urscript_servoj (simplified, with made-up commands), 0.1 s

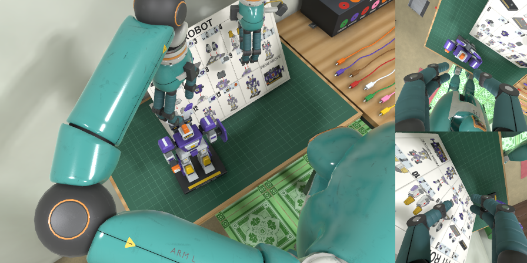R joints 92 55 -62 94 -79 92 95, 482 -124 232, -3 16 -99, -81 57 12, 34, tips 0 -26 146, 12 25 147, -12 25 146. L joints 112 57 -70 100 -69 103 -4, 424 131 339, -1 6 -100, 28 -96 -6, 44, tips 0 32 145, 12 -30 147, -12 -29 147. Torso joints 477. Base. Camera 92 311 898, 41 -25 -88, -69 -72 -12
right: servoj([1.6005, 0.9565, -1.0842, 1.6389, -1.3862, 1.6073, 1.6638])
right: rq_move(186)
right: set_thumb([0.000, -0.026, 0.146])
right: set_index([0.012, 0.025, 0.147])
right: set_middle([-0.012, 0.025, 0.146])
left: servoj([1.9523, 0.9998, -1.2171, 1.7380, -1.2001, 1.8021, -0.0745])
left: rq_move(166)
left: set_thumb([0.000, 0.032, 0.145])
left: set_index([0.012, -0.030, 0.147])
left: set_middle([-0.012, -0.029, 0.147])
set_torso([0.477])
set_base([0.000, 0.000, 0.0000])

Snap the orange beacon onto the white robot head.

right: servoj([1.6016, 0.9565, -1.0840, 1.6388, -1.3862, 1.6078, 1.6642])
right: rq_move(187)
right: set_thumb([0.000, -0.025, 0.145])
right: set_index([0.012, 0.026, 0.147])
right: set_middle([-0.012, 0.025, 0.147])
left: servoj([2.0518, 1.0049, -1.2719, 1.6761, -1.1353, 1.8194, -0.1140])
left: rq_move(165)
left: set_index([0.012, -0.031, 0.147])
left: set_middle([-0.012, -0.030, 0.147])
